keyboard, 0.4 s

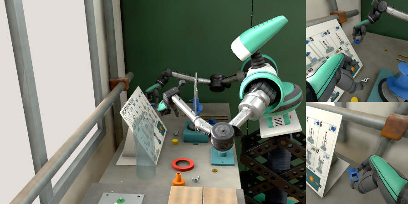R -41 674 1945, 2 87 -49, -100 0 -5, 15, tips 15 26 125, 15 66 126, 6 45 64, -10 41 58, -21 41 52. L 73 646 1719, 38 84 38, 69 2 -72, 26, tips 15 -18 125, 15 -75 126, 6 -43 74, -10 -40 66, -21 -39 60. Base. Camera 795, -2 32 95, 100 5 0

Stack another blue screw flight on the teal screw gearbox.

R> d42 r98 w2 q4 x14 L> x1
